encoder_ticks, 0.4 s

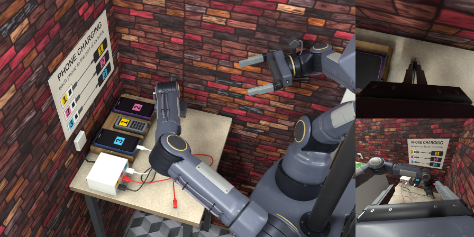R joints 59 -44 9 139 72 79 66, 307 -197 1182, 80 54 -25, 58 -82 7, 110. L joints -14 81 46 54 -59 59 -16, 566 -199 866, 10 -34 -93, -96 -29 0, 9. Torso joints 505. Camera 46 719 1997, 33 -60 -73, -88 -48 0
2717,1548,2156,3634,2869,2947,2803,110,1884,2970,2568,2661,1380,2717,1867,9,505

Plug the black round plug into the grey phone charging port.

2717,1547,2155,3635,2869,2947,2803,110,1886,2925,2559,2702,1384,2711,1932,0,505
